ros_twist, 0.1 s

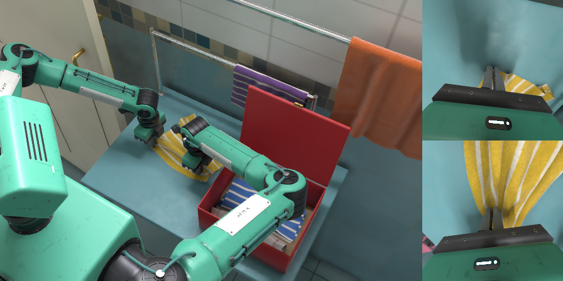R 561 -4 15, -2 0 -100, 100 -1 -2, 5. L 571 187 14, -2 0 -100, 100 0 -2, 4. Base. Camera -87 -480 1328, 48 31 -82, 53 -85 -1

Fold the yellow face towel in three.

right_twist: {linear: {x: 0.018, y: 0.001, z: 0.001}, angular: {x: 0.00, y: 0.00, z: 0.00}}
right_gripper: {position: 0.003}
left_twist: {linear: {x: 0.021, y: -0.002, z: 0.000}, angular: {x: -0.02, y: -0.02, z: 0.00}}
left_gripper: {position: 0.003}
cmd_vel: {linear: {x: 0.000, y: 0.000}, angular: {z: 0.00}}
